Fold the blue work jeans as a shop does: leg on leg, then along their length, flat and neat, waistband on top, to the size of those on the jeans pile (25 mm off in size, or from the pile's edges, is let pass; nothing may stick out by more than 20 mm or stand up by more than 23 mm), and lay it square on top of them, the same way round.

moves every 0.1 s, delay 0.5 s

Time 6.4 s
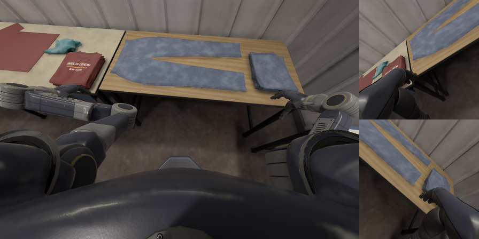C566 R625633324500600500501500600096t515488623i521606624m504606625r487607622l472604602e596615238 L380628330500600500500500400096t515512623i521394624m504394625r487393622l472396602e444608300 E500566

B543504495
B547504495
B550504495
B553504494
B555504494
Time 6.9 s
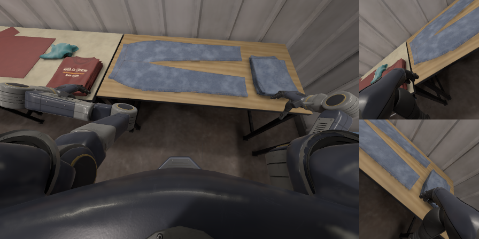C566 R625633324500600500501500600096t515488623i521606624m504606625r487607622l472604602e596615239 L380628330500600500500500400096t515512623i521394624m504394625r487393622l472396602e444608301 E500566

B557504494
B559505493
B560505493
B560505494
B559505494
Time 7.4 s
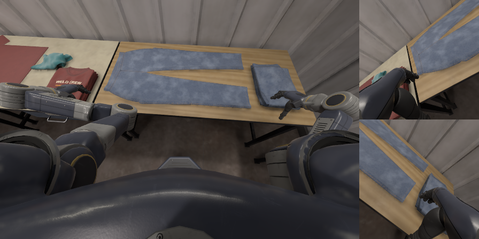C566 R625633324500600500501500600096t515488623i521606624m504606625r487607622l472604602e596615236 L380629330500600500499500400096t515512623i521394624m504394625r487393622l472396602e444608298 E500566

B559505493
B558505493
B556505494
B553504494
B550504495
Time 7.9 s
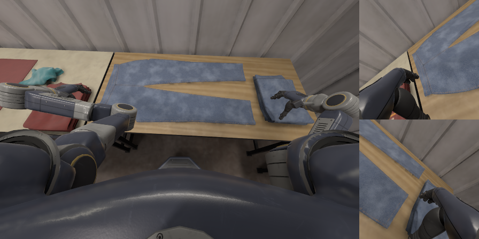C566 R625633324500600500501500600096t515488623i521606624m504606625r487607622l472604602e596615236 L380629330500600500500500400096t515512623i521394624m504394625r487393622l472396602e444608297 E500566

B547504495
B544504495
B539503495
B535503496
B530502497
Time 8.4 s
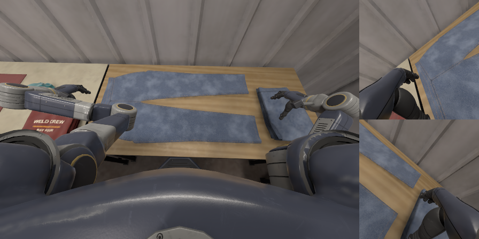C566 R625633323500600500501500600096t515488623i521606624m504606625r487607622l472604602e596615238 L380629329500600500499500400096t515512623i521394624m504394625r487393622l472396602e444608300 E500566

B525502498
B519502498
B514501498
B508500499
hold
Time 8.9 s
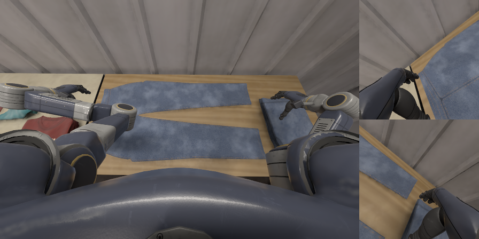C566 R625633323500600500501500600096t515488623i521606624m504606625r487607622l472604602e596615237 L380629329500600500500500400096t515512623i521394624m504394625r487393622l472396602e444608299 E500566

hold
hold
hold
hold
hold
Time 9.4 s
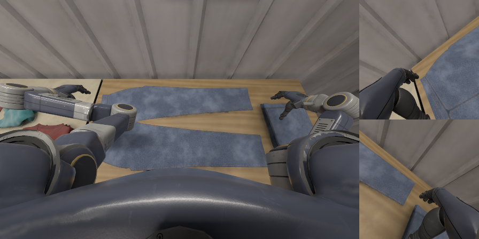C566 R625633323500600500501500600096t515488623i521606624m504606625r487607622l472604602e596615235 L380629329500600500500500400096t515512623i521394624m504394625r487393622l472396602e444608297 E500566

hold
hold
hold
L499499499
L498498501
